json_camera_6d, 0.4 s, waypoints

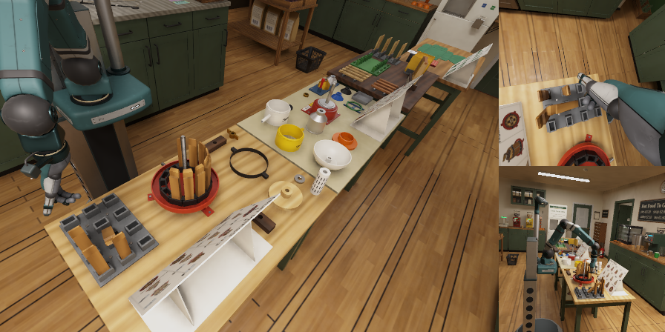R -403 83 623, 49 64 60, -87 29 40, 0, tips 64 96 80, 23 72 101, 5 75 107. Base. Camera 1585, 13 -69 -71
{"arm": {"position": [-0.403, 0.083, 0.623], "rotation": [-0.085, 0.712, -0.697, -0.870, 0.288, 0.400], "gripper": 0.000, "thumb": [0.064, 0.096, 0.080], "index": [0.023, 0.072, 0.101], "middle": [0.005, 0.075, 0.107]}, "base": [0.000, 0.000, 0.000]}

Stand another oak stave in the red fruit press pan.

{"arm": {"position": [-0.427, 0.126, 0.601], "rotation": [-0.643, 0.487, -0.590, -0.683, -0.016, 0.731], "gripper": 0.000, "thumb": [0.064, 0.096, 0.080], "index": [0.023, 0.072, 0.101], "middle": [0.005, 0.075, 0.107]}, "base": [0.000, 0.000, 0.000]}
